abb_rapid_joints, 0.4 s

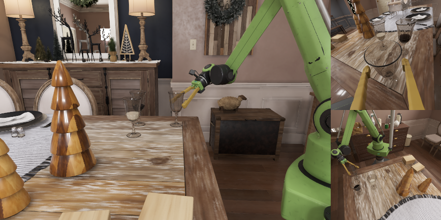R joints 16 29 140 57 94 -94, 699 36 118, 15 83 -54, 98 -18 1, 96. Torso joints 124. Camera -39 771 377, 72 -64 -27, -66 -75 -1
MoveAbsJ [15.9,29.4,140.4,57.2,94.1,-94.1], vmax, fine, tool0;
g_MoveTo 96.0;
Set_torso [124.4];

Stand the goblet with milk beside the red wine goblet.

MoveAbsJ [16.4,28.7,139.5,57.2,94.5,-94.4], vmax, fine, tool0;
